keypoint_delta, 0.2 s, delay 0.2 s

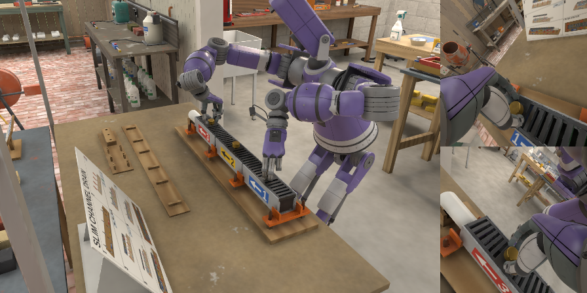R -39 595 1340, 0 100 0, 72 0 69, 31, tips 15 24 124, 24 70 125, 7 69 125, -10 40 66. L 147 595 939, 0 100 0, 17 0 99, 31, tips 15 -24 124, 23 -70 126, 7 -70 126, -10 -40 66. Base. Camera 728, 0 47 88, 100 0 0

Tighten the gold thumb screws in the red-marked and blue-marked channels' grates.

R501501500506500508491500491t500505500i500495500m500493500r500500500 L500500501500500488501500510t500495500i500507500m500507500r500500500 B500500500
